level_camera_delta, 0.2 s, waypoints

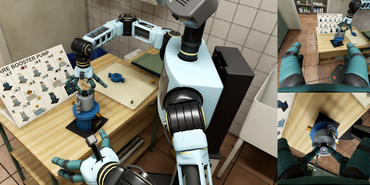R -202 669 846, -1 100 0, 100 1 -1, 112, tips 18 -92 116, 19 93 115, -19 18 130, -19 -17 130. L -104 487 356, -56 43 71, 76 -8 65, 112, tips 19 66 131, 19 -66 131, -19 -66 131, -19 66 131. Base. Camera 1670, 5 62 78, 100 -8 0

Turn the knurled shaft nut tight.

R516500492499623500500t500500500i500499500m500486494r500516494 L500500500500500500500 B500500500
